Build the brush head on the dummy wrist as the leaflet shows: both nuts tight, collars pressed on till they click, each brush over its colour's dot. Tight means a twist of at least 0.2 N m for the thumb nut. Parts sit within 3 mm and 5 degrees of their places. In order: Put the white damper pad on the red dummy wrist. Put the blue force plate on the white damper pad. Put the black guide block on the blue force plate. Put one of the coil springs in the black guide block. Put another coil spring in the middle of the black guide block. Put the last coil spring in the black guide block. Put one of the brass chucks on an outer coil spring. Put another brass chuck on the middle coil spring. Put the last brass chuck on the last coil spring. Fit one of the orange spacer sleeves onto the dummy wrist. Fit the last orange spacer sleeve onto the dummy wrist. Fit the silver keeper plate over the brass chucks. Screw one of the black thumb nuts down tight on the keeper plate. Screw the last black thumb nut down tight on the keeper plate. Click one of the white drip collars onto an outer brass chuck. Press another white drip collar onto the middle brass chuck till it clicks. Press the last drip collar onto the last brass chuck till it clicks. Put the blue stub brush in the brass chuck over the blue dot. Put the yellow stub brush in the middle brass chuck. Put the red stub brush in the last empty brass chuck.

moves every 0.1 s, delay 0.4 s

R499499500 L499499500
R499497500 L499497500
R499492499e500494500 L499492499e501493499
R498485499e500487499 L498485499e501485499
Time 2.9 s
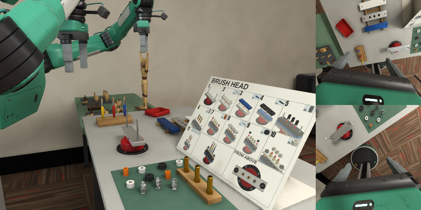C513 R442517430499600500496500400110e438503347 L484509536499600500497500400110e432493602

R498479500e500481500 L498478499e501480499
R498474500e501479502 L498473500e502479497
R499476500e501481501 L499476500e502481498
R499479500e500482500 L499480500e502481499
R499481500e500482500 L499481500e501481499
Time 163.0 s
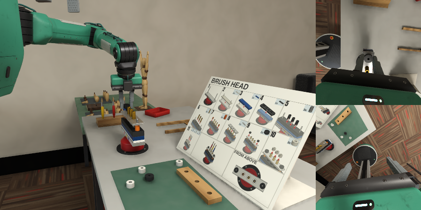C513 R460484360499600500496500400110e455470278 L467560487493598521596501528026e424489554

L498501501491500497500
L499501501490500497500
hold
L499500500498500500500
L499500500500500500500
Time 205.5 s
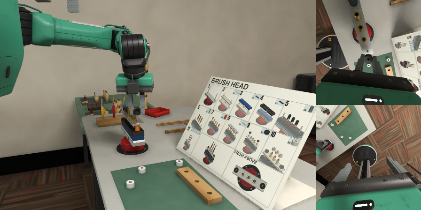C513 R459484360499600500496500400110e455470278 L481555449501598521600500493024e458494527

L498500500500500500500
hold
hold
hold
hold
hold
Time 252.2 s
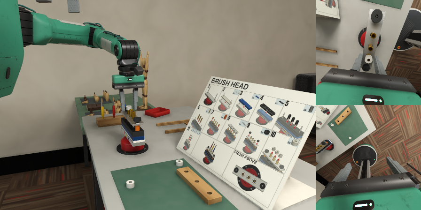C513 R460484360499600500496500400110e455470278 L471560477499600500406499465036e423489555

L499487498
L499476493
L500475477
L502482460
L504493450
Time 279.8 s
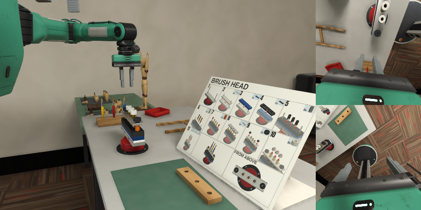C513 R460484360499600500496500400110e455470278 L466543509499600499406499466026e393484563

L489504549e475500499
L489507545
L492511532
L496512517
L498508506
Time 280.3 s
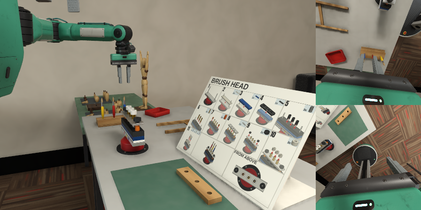C513 R460484360499600500496500400110e455470278 L459544539500600499406500466026e369483563

L498503501
hold
hold
hold
hold
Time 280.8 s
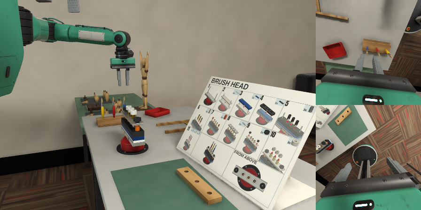C513 R460484360499600500496500400110e455470278 L457549549500600499406500466026e365482563

hold
hold
hold
L499498499
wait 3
L499510503500501500500
L499522506
L500531507500501500500
L500536507500501500500
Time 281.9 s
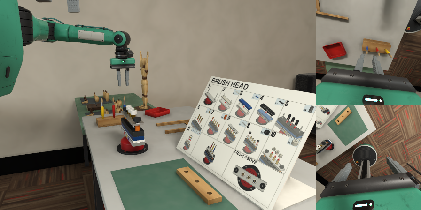C513 R460484360499600500496500400110e455470278 L457549549500600500406500465026e365482563

L499537504
L499537500
L499533499
L499530499
L500523499
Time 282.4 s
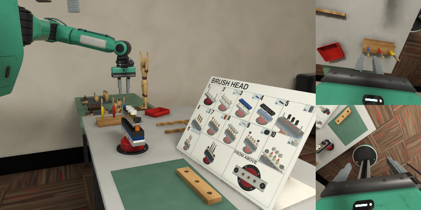C513 R460484360499600500496500400110e455470278 L457561552499600499406499467026e368482563

L500515499
L499506499
hold
hold
L499498500500500500474
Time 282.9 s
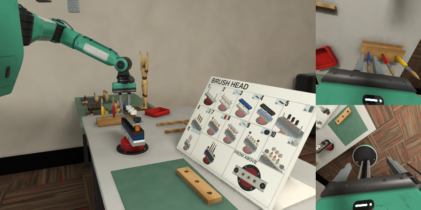C513 R460484360499600500496500400110e455470278 L457580552499600499406499467026e375482564

hold
hold
L500499499
hold
hold
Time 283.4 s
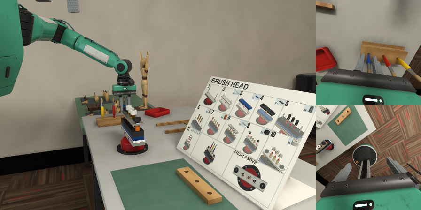C513 R459484360499600500496500400110e455470278 L457581553499600499406499467013e375482564

L499488499
L499476499e489501500
L499467497499500499500e486502500
L500463493498500499500
L501458484497500499500
L503458473496500499500
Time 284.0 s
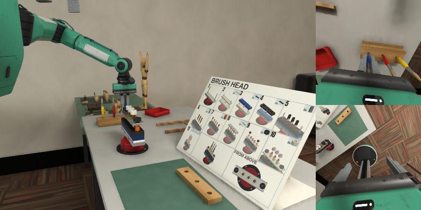C513 R460484360499600500496500400110e455470278 L457578553499600499406499467012e375482564

L506461462495500499500
L508469454495500499500
L509476450496500499500
L509479448495500499500
L509482446495500498500
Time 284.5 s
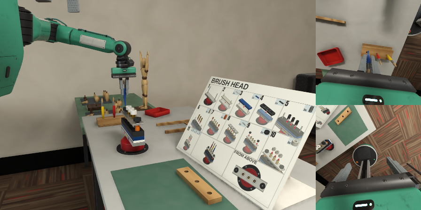C513 R460484360499600500496500400110e455470278 L458557544502600494406500467012e368482563

L509485445495500498500
L509486445495500498500
L510487446495499498500
L510487445495499499500
L510487445495500499500
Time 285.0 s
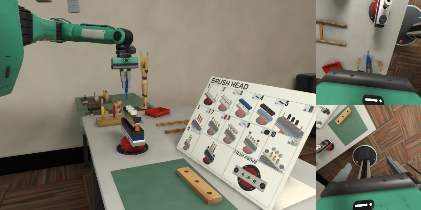C513 R460484360499600500496500400110e455470278 L465545514505599486406499467012e379483564

Re500501500 L510488445495500498500e542499493
L509489445495500498500e543497491
L509492446495500498500e545498488
L508497449495500498500e543500486
L505505464
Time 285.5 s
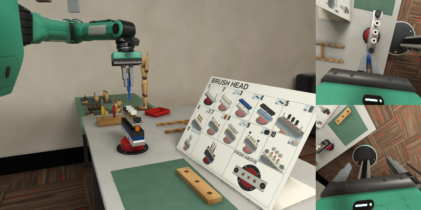C513 R460484360499600500496500400110e455470278 L471539486507597477406499466012e400484562

L502510481498500499500
L500509493
L500503498
L499500499
hold
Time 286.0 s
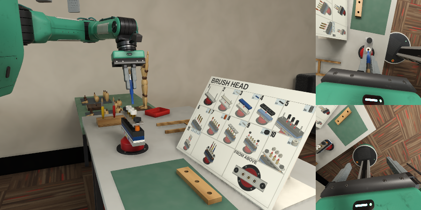C513 R460484360499600500496500400110e455470278 L475539465509595472406499466012e417484557

hold
hold
hold
hold
hold
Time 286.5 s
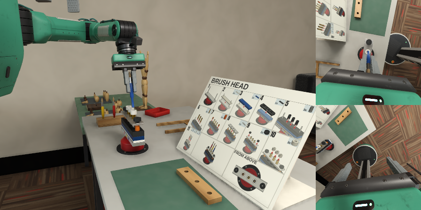C513 R460484360499600500496500400110e455470278 L476541464510595471406499466012e418484557

L499500500
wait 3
L499502500499500500500
L499505500
L499505500
L499503500
L499502500
L498501500
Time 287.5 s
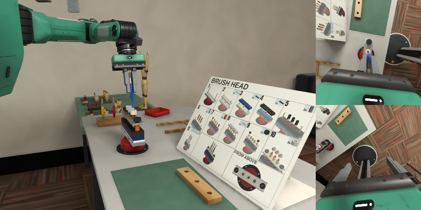C513 R460484360499600500496500400110e455470278 L476542464510595470406499466012e418485557

L498501501
L498500501501500500500
L499500499505500501500
L500500495509500503500
L502501492514500505500
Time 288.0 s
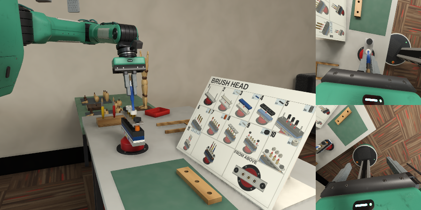C513 R460484360499600500496500400110e455470278 L475544465510595470406499466012e417485557

L502501490516500506500
L501500493510500503500
L500499497504500501500
hold
hold
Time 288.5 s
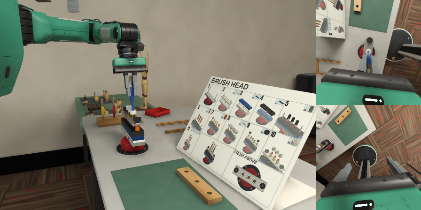C513 R459484360499600500496500400110e455470278 L476545464506598482406499466012e426485553

L499500498503500501500
L500502496506500502500
L501508496506500502500
L500513497504500501500
L499513499
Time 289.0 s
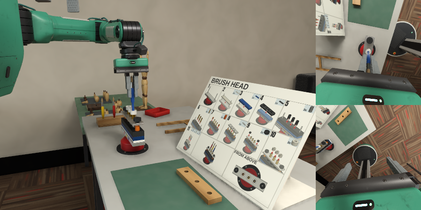C513 R459484360499600500496500400110e455470278 L476545462502600491406499466012e433484549

L498510500
L498505500
L499501499
hold
hold
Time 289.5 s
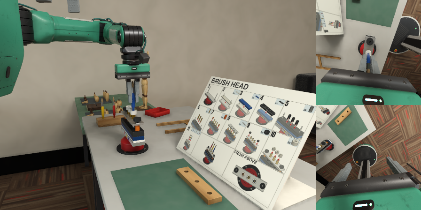C513 R460484360499600500496500400110e455470278 L477550461499600499406499466012e439486546

L499500499500500500515
hold
hold
hold
hold
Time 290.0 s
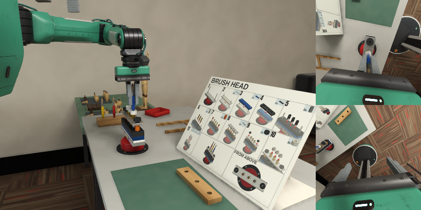C513 R460484360499600500496500400110e455470278 L477551461499600499406499466014e439486545

hold
L499486500e501491500
L499472500
L497459501
L494455505
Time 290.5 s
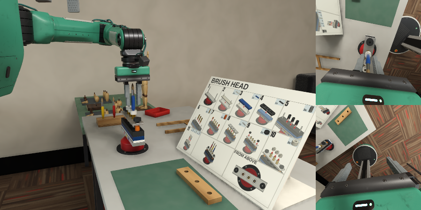C513 R460484360499600500496500400110e455470278 L477551461499600499406499466027e439486545

L488460519
L481470535
L475485545
L473499549
L473509549
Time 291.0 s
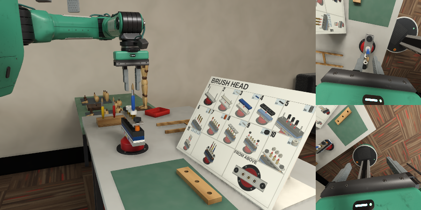C513 R460484360499600500496500400110e455470278 L476536462500600499406499466027e438480547

L473513548
L473516547
L474517547
L473517547
Re500501499 L474516547e439505500
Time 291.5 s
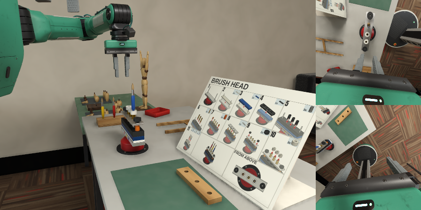C513 R459484360499600500496500400110e455470278 L462531487500600498406499466027e403482562

L474517547e441505496
L474517546e447503492
L473518546e449500490
L474519545501501500500e454499489
L475522544e461499488
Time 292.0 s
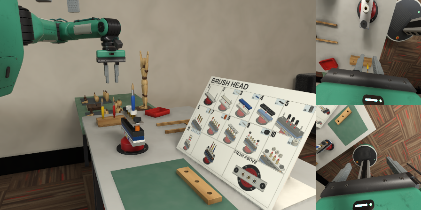C513 R459484360499600500496500400110e455470277 L448540512500600498406499466027e368485563

Re501501501 L478523539e470499490
L484522527e483498493
L491519515e493497497
L496511506e499501499
L498504502e501501500
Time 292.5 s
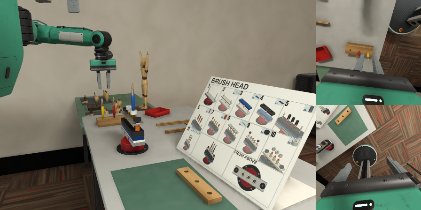C513 R459484360499600500496500400110e455470278 L436550534500600498406499467027e347485558

hold
hold
hold
hold
hold
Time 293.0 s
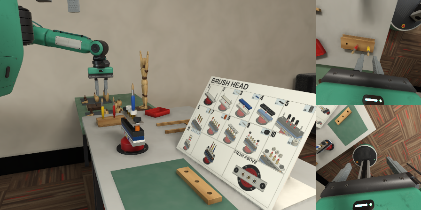C513 R460484360499600500496500400110e455470278 L431559542500600499406499467027e341484556

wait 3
L499498498
hold
L499499499
hold
L499501499
L500509499
L500520499500499500500
L500529499
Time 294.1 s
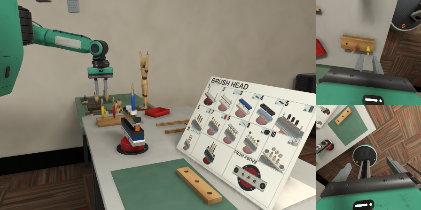C513 R460484360499600500496500400110e455470278 L431559542500600499406499467027e341484556

Re500501499 L499533500e512502505
L499532500e512502504
Re500501499 L499527499e513502504
L499520499
L499512499
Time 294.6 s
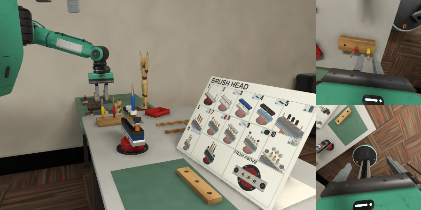C513 R460484360499600500496500400110e455470278 L431567542499600499406499466027e344484557

L499506499
hold
hold
L499499499501500500473
hold
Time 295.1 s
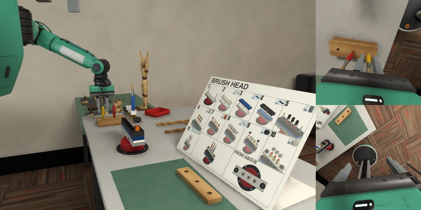C513 R460484360499600500496500400110e455470278 L431581542499600499406499466027e350484559

hold
hold
hold
hold
L499488500
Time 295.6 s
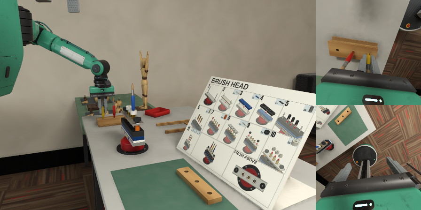C513 R460484360499600500496500400110e455470278 L431581542499600500406499466012e350484559

L499476499
L500468495499500499500e487501496
L504465489497500499500e491504497
L511464478496500499500e502504501
L518466467496500499500e516504505
L522470459495500498500e525504507
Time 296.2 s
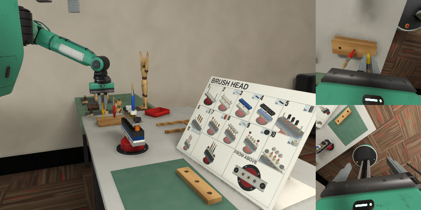C513 R460484360499600500496500400110e455470278 L432575542500600499406500466012e348484558

L524473456495500498500e529502509
L524477455495500498500e536502509
L525478453494500498500e542501508
L524480453494500498500e543500507
L525480453495500498500
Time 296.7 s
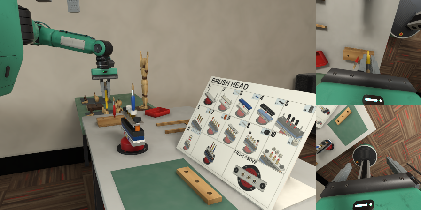C513 R460484360499600500496500400110e455470278 L440558527502600492406499465012e351486559

L525481453495500498500
L525481453494500498500
L525481452494500498500
L525483453495500498500
L525485453495500498500
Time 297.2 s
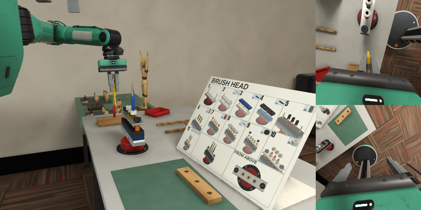C513 R460484360499600500496500400110e455470278 L454547503505598483406499465012e372486563

L524490455495500498500e549491489
L517500468496500498500
L508508482
L502508493498500499500
L500503498
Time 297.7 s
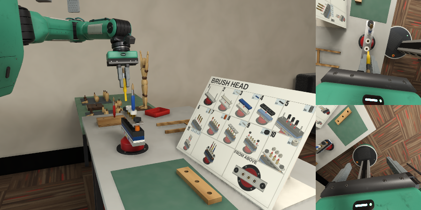C513 R460484360499600500496500400110e455470278 L470538476508596473406499465012e405482561

hold
hold
hold
hold
hold
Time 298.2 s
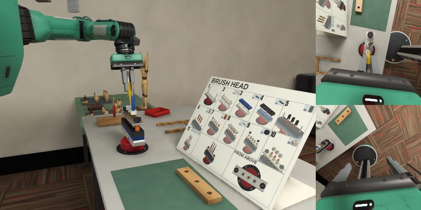C513 R459484360499600500496500400110e455470278 L473541472510595471406499465012e409482560

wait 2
L499502499
L499505499
L499505499
L499503499
L498502500
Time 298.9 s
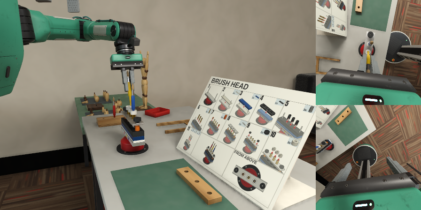C513 R460484360499600500496500400110e455470278 L473542472510595471406499465012e410482560

hold
L498500501
L499500501501500500500
L499500499505500502500
L500500496509500503500
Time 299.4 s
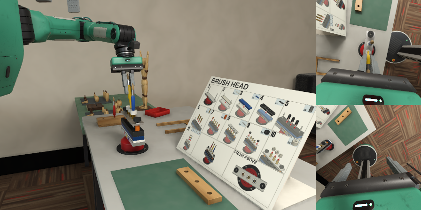C513 R460484360499600500496500400110e455470278 L473544472510595471406499465012e409482560

L502501492514500505500
L502501490516500505500
L501500493510500503500
L499499497504500501500
hold
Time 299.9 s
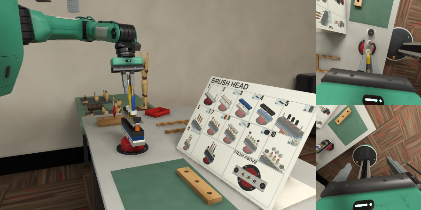C513 R459484360499600500496500400110e455470278 L473544472507598479406499465012e414482559

L498499500
hold
hold
hold
L499500500
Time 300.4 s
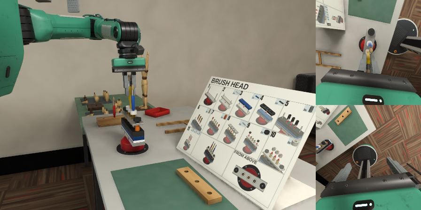C513 R459484360499600500496500400110e455470278 L473545469502600492406499465012e426480553

L499500500
hold
hold
L500500497503500501500
L500502496506500502500
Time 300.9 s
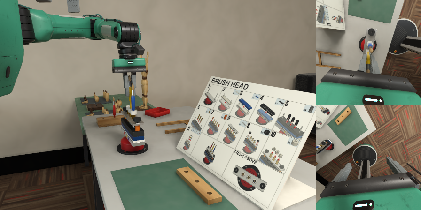C513 R460484360499600500496500400110e455470278 L474545469502600492406499465012e426480553

L500508497506500502500e518496489
L500513498504500501500
L500513499502500500500
L499510500
hold
hold
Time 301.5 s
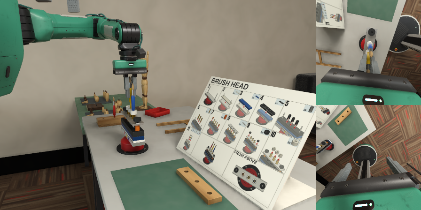C513 R460484360499600500496500400110e455470278 L474548468499600499406499465012e432479550

L499501499
hold
L499501500500500500515
hold
hold
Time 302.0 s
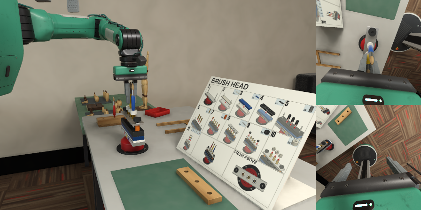C513 R459484360499600500496500400110e455470278 L474551469499600500406499465012e433480550

L499499499
hold
hold
hold
hold
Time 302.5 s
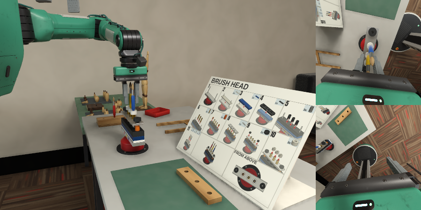C513 R460484360499600500496500400110e455470278 L474552469499600500406499465027e433480550

hold
hold
L499498500
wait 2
L498487500
L498474500
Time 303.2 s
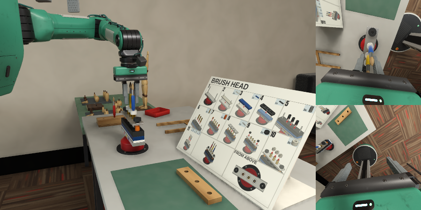C513 R460484360499600500496500400110e455470278 L474552469499600500406499465027e433480550

L498463499
L498459499
L499455499
L498457502e497485500
L493469515e485490506
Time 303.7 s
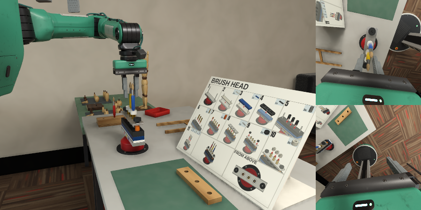C513 R460484360499600500496500400110e455470278 L474545469499600500406499465027e432479550

L488482530e469500516
L483498542e457510521
L481509547
L481516549
L482517548
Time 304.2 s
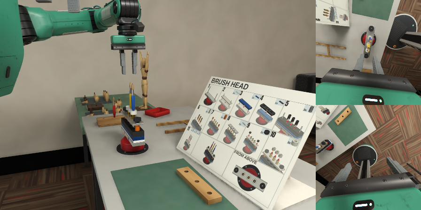C513 R460484360499600500496500400110e455470278 L472524475499600500406499465027e423473554

L483518547
L482519546
L482519547
L482518547
L482518546e456511498
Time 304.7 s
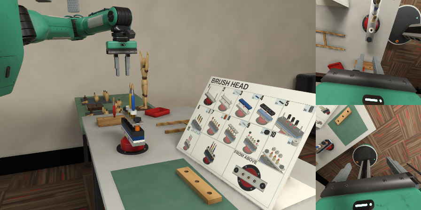C513 R460484360499600500496500400110e455470278 L462532500499600499406499466027e394482563

L482519546e460510496
L483520545e463508495
L482522545e466505494
L483523542e472504494
L485524538e478501495
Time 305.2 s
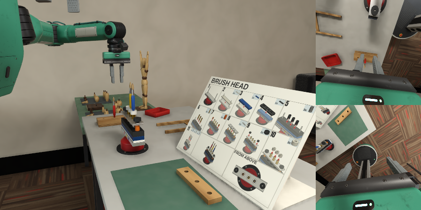C513 R459484360499600500496500400110e455470278 L453543525500600499406499466027e368488563

L490522525500500500500e489501497
L494518514
L498510505
L498504501
hold
